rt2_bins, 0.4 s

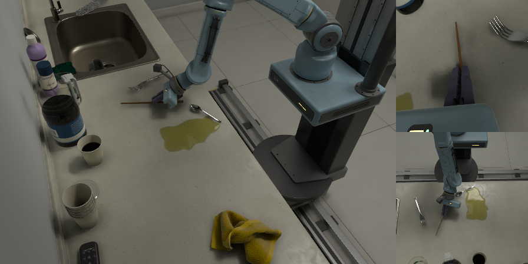R 687 -80 26, 77 -27 -58, -35 -94 -2, 4. Camera 923 852 840, -28 -64 -72, -92 40 0

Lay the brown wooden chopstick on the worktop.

0 128 128 154 128 128 128 253
